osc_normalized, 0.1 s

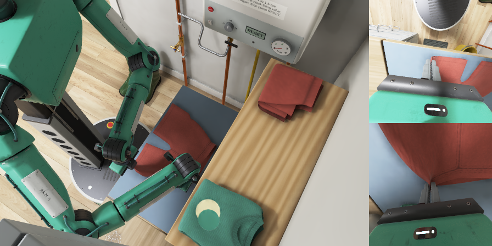R 558 -205 933, 0 1 -100, 32 95 1, 5. L 319 -192 949, 1 3 -100, 34 94 3, 2. Base. Camera 671 -475 2142, -14 38 -91, 98 21 -6

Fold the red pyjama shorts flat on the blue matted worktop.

[0.005, 0.015, 0.040, -0.019, 0.006, 0.000, 0.97, 0.013, 0.028, 0.065, -0.023, 0.005, 0.000, 0.99, 0.000, 0.000, 0.000]
